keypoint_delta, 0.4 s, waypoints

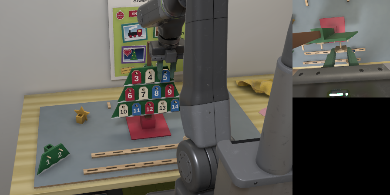R 73 586 1085, -2 99 14, 98 -1 20, 30. Base. Camera 838, 1 53 85, 100 -1 0

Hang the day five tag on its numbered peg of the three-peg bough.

R499504510527500507469501496
